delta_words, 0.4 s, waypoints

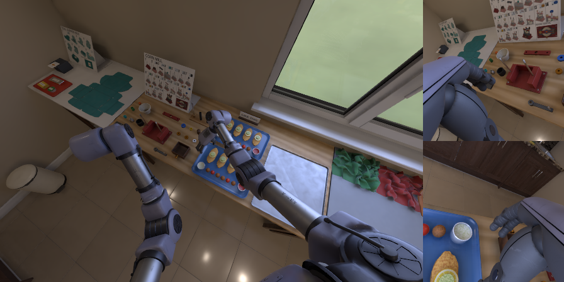R -26 763 379, 0 100 0, -85 0 -53, 79, tips 15 0 124, 25 94 126, 5 94 126, -11 40 66, -27 38 59. L -340 523 270, 0 100 0, 42 0 -91, 96, tips 15 12 123, 26 -105 124, 5 -106 125, -16 -106 122, -40 -102 103. Base. Camera 913, 0 88 48, 100 0 0

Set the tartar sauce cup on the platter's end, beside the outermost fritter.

R right 5 up 6 away 9 tipaway 0 open 1t500500500i500500500m500500500r500500500l500500500 L right 0 tipaway 0
